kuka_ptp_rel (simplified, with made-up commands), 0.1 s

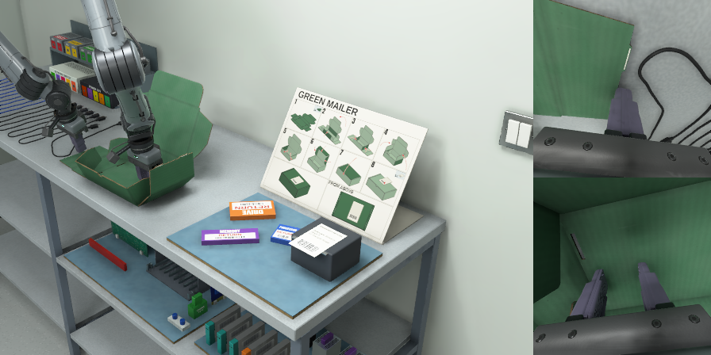R joints -2 32 -65 84 -7 -50 64, 208 -153 866, 13 2 -99, -19 98 0, 44. L joints -26 23 -50 85 35 -45 40, 142 198 870, 26 17 -95, -24 96 10, 0. Torso joints 766. Base. Camera -453 -1580 1701, 53 71 -47, 80 -60 1

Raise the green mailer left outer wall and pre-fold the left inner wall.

R: GRIP(44.3)
L: PTP_REL {A1 -0.16, A2 0.22, A3 -0.16, A4 0.93, A5 0.59, A6 -0.56, A7 -0.51}
